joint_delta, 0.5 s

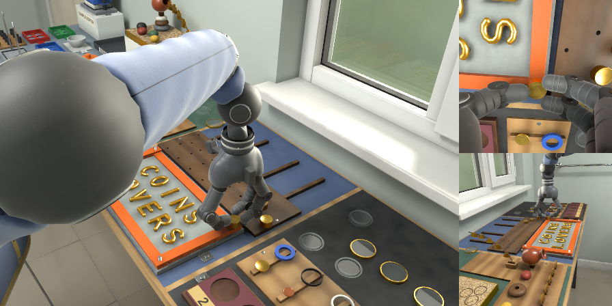R joints 130 22 -111 112 -71 32 146, 656 -13 20, -1 0 -100, 84 54 -1, 14, tips 0 -19 158, 15 17 160, -15 18 161. Torso joints 338. Base. Camera 596 -680 623, 6 83 -55, 100 -6 2

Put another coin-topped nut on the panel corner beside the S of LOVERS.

R500501500501501499499515t500493501i500508500m500508500 B500500500
